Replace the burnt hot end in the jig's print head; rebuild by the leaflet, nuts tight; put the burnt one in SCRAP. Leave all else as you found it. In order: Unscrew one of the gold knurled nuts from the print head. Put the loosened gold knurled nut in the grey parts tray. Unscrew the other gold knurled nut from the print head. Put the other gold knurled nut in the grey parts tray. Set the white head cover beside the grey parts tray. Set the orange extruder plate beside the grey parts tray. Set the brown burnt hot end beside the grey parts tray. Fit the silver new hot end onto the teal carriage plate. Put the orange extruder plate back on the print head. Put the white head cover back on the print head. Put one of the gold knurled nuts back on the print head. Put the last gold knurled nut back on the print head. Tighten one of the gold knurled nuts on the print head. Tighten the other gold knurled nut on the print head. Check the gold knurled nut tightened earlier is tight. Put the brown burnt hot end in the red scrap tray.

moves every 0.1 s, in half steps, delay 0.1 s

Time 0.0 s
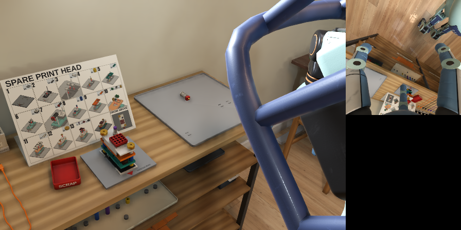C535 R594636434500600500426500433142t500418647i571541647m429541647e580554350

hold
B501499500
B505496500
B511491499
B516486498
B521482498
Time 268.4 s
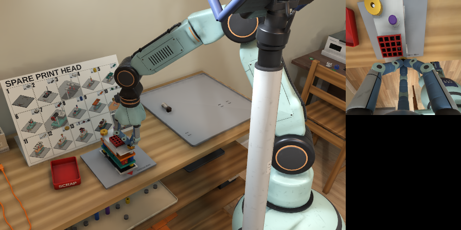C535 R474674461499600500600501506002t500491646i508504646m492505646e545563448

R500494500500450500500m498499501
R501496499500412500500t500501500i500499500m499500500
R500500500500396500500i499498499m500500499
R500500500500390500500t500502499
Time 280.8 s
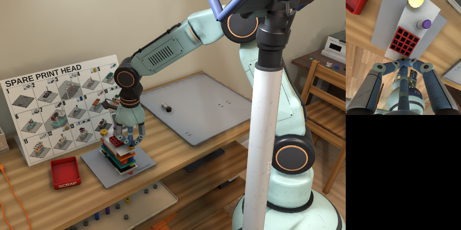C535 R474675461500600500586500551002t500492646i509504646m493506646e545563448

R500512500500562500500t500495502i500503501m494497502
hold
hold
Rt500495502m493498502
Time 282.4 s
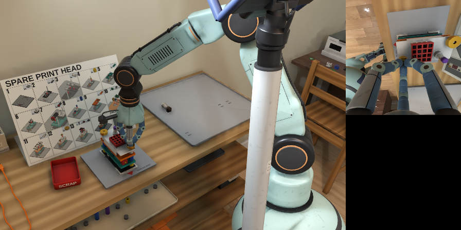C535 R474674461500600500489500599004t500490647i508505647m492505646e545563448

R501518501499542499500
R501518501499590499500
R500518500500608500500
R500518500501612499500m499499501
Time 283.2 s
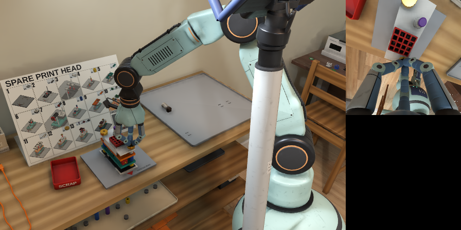C535 R474675461499600500590501544002t500492646i509502646m494507646e544563448

R500516500501568499500t500497502i499506502m495496502
R500514500500526497500t500496502i499506502
R500498500m493495502
R500484500t500495502i500507502m493496502
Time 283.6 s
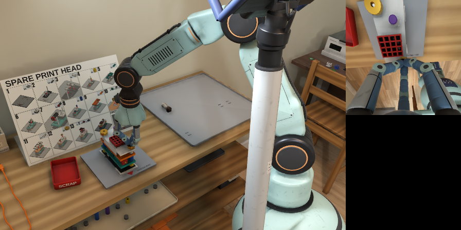C535 R474675461500600500600500506001t500492646i508504646m493505646e544563448

R500482500t500498501i500502501m498500501
Rt500501499i501498499m502502499
Rt500502499i501496499
hold
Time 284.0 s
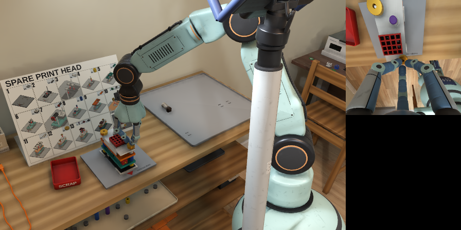C535 R474672461500600500600500505006t500489647i508507647m490504647e546562447

R500498500m501501500
R500488500
R500478500
R497474500500490500500
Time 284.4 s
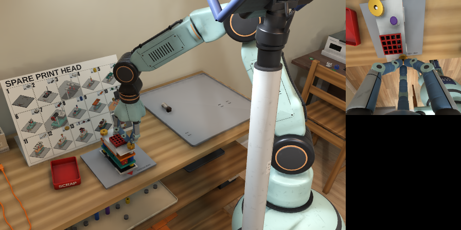C535 R474670461500600500600500505004t500490647i509505647m491505647e546562447

R494476503500476500500
R491486506500462500500
R487496510500450500500
R486500511500440500500
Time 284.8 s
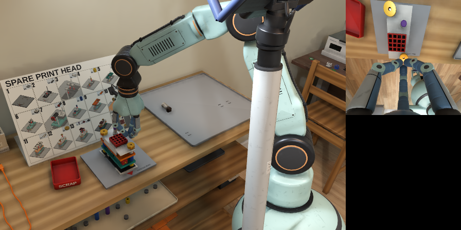C535 R472666462500600500596500527004t500490647i509505647m491505647e547561447

R483500511500430500500
R480500514500416500500
R479502515500408500500
R476502515500402500500
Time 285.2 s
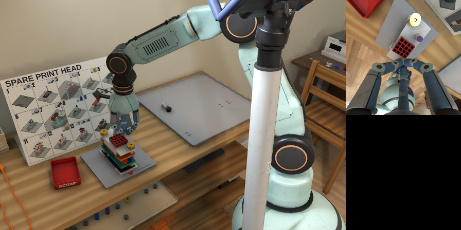C535 R468666465500600500566500575004t500490647i509505647m491505647e544563448

R474500517500396500500
R474500517500394500500
R476500518500394500500
R476500518500396500500
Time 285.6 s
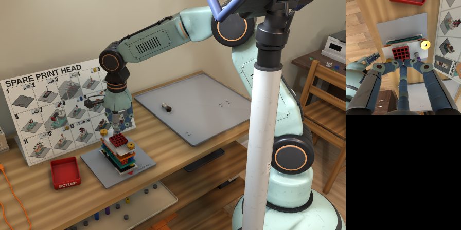C535 R463666469500600500494500600004t500490647i509505647m491505647e540566450

R474500517500396500500
R474500517500394500500
R474500517500394500500
R476500515500398500500
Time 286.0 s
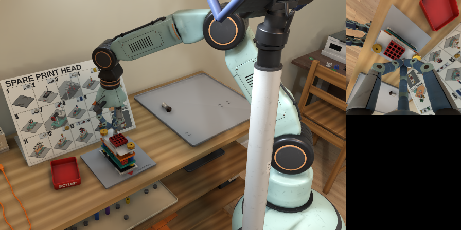C535 R457666472500600500424500565004t500490647i509505647m491505647e536570452

R477502514500404500500
R480502514500412500500
R482500513500422500500
R484500510500434500500
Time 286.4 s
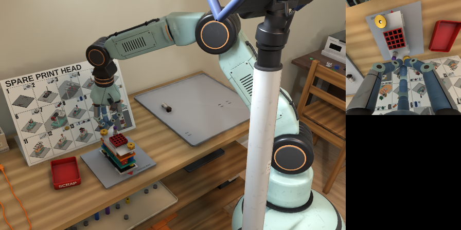C535 R452666475500600500400500501004t500490647i509505647m491505647e531573453

R487502510500444500500
R490512507500456500500
R493522504500470500500
R496526501500484500500
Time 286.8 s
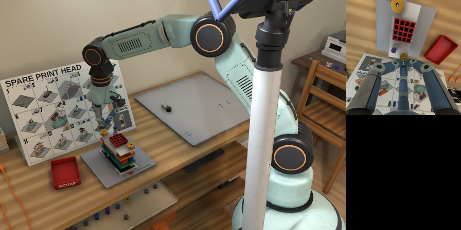C535 R450668477500600500407500462004t500490647i509505647m491505647e529576454

R499524501
R500516500
R500506500500500500500
hold
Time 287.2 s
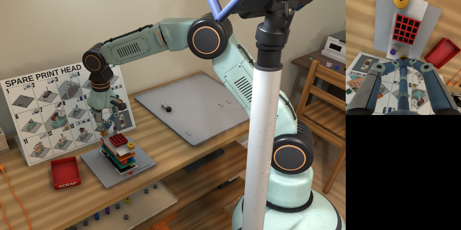C535 R449672477500600500409500458004t500490647i509505647m492505647e527578455

hold
R500518500
R500532500500508500500
R500524500500546500500
R500516500500588500500
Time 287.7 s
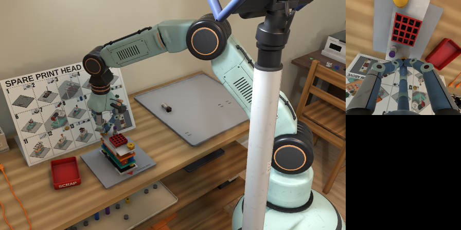C535 R449675477500600500408500460003t500490647i509504646m492504646e526578455

R500516500500608500500i499502501
R500516500500612497500t500502499i499504501m498499501
R501516499499610499500m497497501
R500516500500610500500m496497501
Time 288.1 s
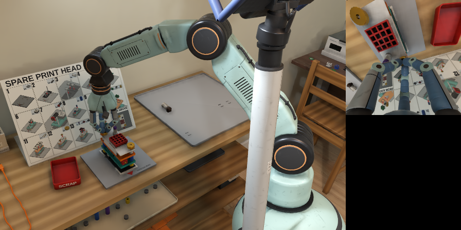C535 R449675478500600500405500532005t500489647i510501646m495509646e526579455

R500516500500612500500i499506502
R500514500499612499500t500503499i499507502m494496502
R499514501499614499500
R499514501500606500500i499509502m494495502
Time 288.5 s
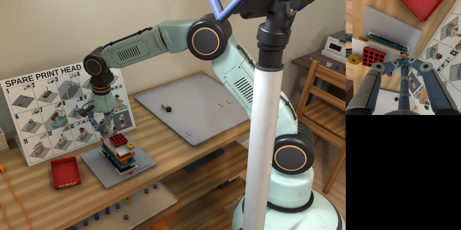C535 R449675477499600500459500591003t500489647i508501645m495507645e526578455

R500514503500564500500i499510503m493496503
R500514503501524499500i500510503m493496503
Rt500504499m493496503
Rm492497503
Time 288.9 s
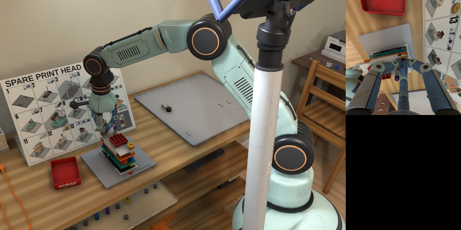C535 R449675477500600500508500600002t500489647i507503646m494505646e526578455

R500514503t500498499i507511503m486500503
R500506503t500484498i519517501m474507502
R500492503t500473497i530522500m464513500
R503462503t500477499i532520499m465516499
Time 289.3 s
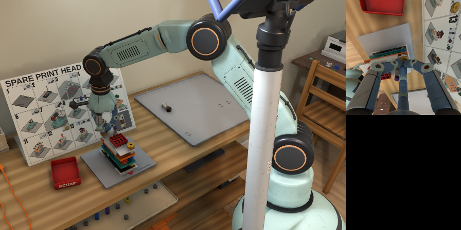C535 R449675477500600500509500600010t500486646i509508646m488504646e526578455

R507438507500498500500t500489500i514505499m475512496
R527448533500490500500t500499501i501496500m493506498
R546472564500482500500t500501501i495493501m509500501
R556490579499478499500t500501501i495495501m515498502
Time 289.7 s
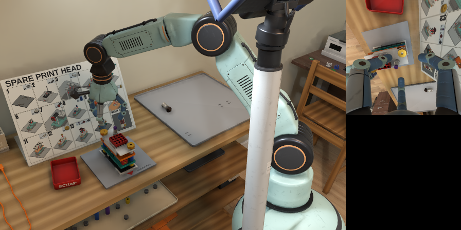C535 R450666479500600500507500600070t500464645i536524646m455519645e530575455

R560496584499476499500m513497502
R562500582500476500500
R560498581500476500500
R562500582501476499500
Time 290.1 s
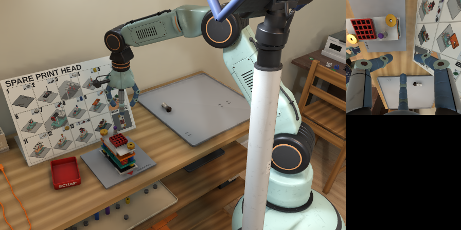C535 R464664499500600500487500599055t500465647i530518647m468518647e538572461

R562500585501476499500
R562500582500476500500
R562500582500476500500
R560500584501476499500
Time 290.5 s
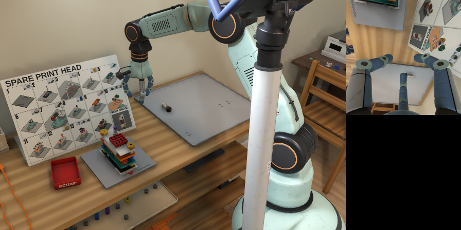C535 R478664517499600499469500595054t500465647i530518647m470517647e543572468

R560502584501476499500
R560504581501476499500
R560508581501476499500
R555524575500478500500
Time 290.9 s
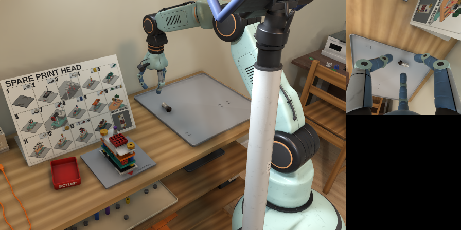C535 R491664536500600500452500588054t500465647i530518647m470517647e547574475

R548544565500480500500
R535564550501486499500
R525578534501490499500
R514580517
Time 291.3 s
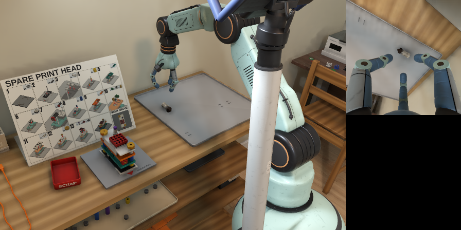C535 R501673550500600499440501580054t500465647i530518647m470517647e548580484

R506570509
R501554501
R500532500
hold
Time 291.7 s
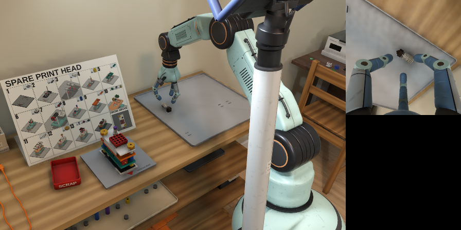C535 R503688553500600499438501579054t500465647i530518647m470517647e546586489

R500504500
R500500500
hold
hold
R500502500500502500500
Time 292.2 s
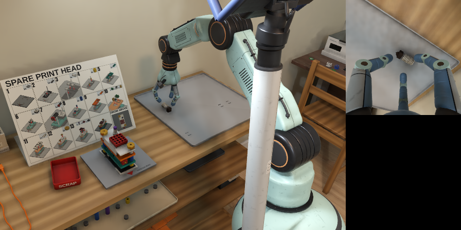C535 R503690553500600500438500579054t500465647i530518647m470517647e546586490

R500506500501506501500
R500518500501510501500
R501528501500512500500
R501534501
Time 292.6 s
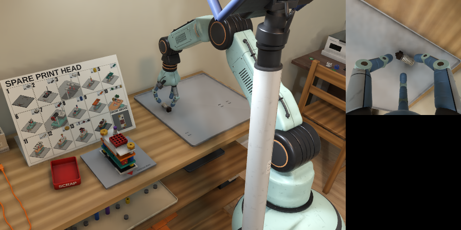C535 R503692553500600500442500581054t500465647i530518647m470517647e546587490

R500534500500502500500
R500528500
R500520500
R500512500
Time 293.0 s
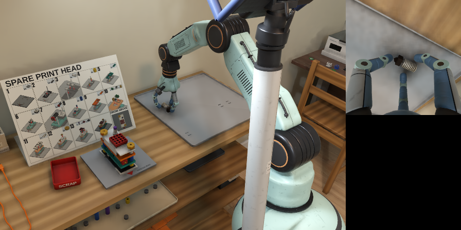C535 R503699553500600500444500583054t500465647i530518647m470517647e545590492

hold
hold
hold
Rt500499500i498498501m503499501
hold
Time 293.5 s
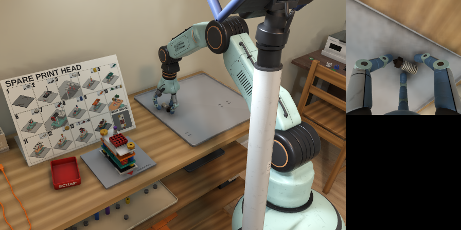C535 R503700553500600500444500583054t500465647i530518647m470517647e544591492

Ri497498501
Rm503498501
Ri497498501
Rm503498501
Ri497498501
Ri497498501m502498501
